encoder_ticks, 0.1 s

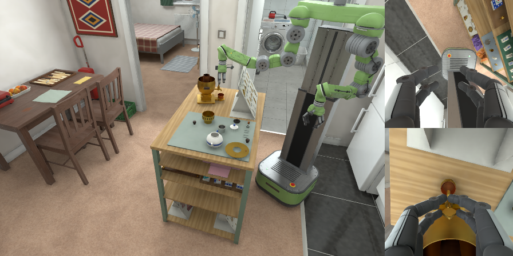R joints 56 3 58 50 124 143 19, 345 -591 1029, 1 1 -100, 67 75 1, 0, tips 18 -10 142, 18 5 140, -18 22 146, -18 -21 146. L joints -21 -45 25 125 131 133 -118, 237 133 934, 0 0 -100, 0 -100 0, 40, tips 18 28 146, 18 -28 146, -18 -28 146, -18 28 146. Torso joints 843. Base. Camera 1612 569 1794, -52 -63 -58, -77 64 -2
2691,2079,2702,2622,3461,3679,2264,0,18,-10,142,18,5,140,-18,22,146,-18,-21,146,1805,1541,2337,3466,3539,3564,709,40,18,28,146,18,-28,146,-18,-28,146,-18,28,146,843,0,0,2048

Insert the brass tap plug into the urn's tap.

2692,2080,2692,2626,3468,3670,2270,0,18,-10,142,18,5,140,-18,4,140,-18,-3,140,1805,1541,2337,3466,3539,3564,709,40,18,28,146,18,-27,146,-18,-27,146,-18,27,146,843,0,0,2048
